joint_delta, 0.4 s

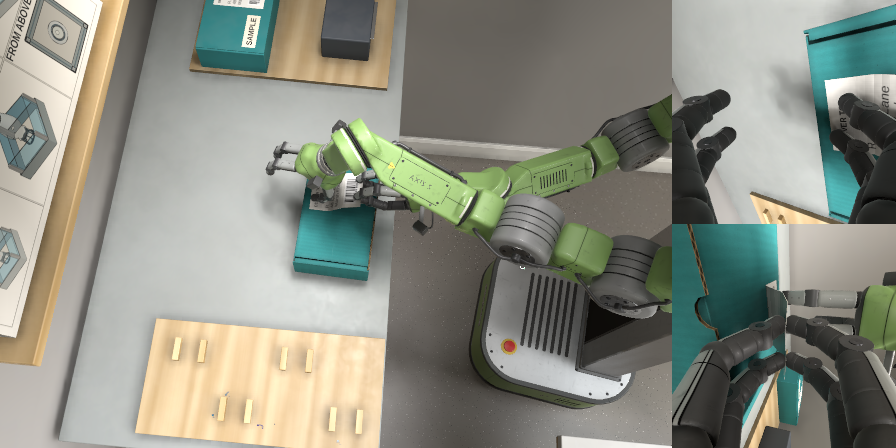R joints -36 -17 53 63 -42 -42 65, 634 56 109, 96 12 -24, 24 3 97, 0, tips 18 -5 147, 18 8 146, -18 7 146, -18 -6 146. L joints -12 36 41 25 23 -87 30, 766 62 113, 48 -7 -88, -87 12 -48, 90, tips 18 53 146, 18 -53 147, -18 -53 147, -18 52 147. Torso joints 735. Base. Camera 557 551 1287, 9 -33 -94, -97 -25 0

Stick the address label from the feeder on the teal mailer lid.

R501500505500508497494506t500492500i500507500m500507500r500492500 L501495495503498512494502t500502500i500500500m500499500r500503500 B500500500
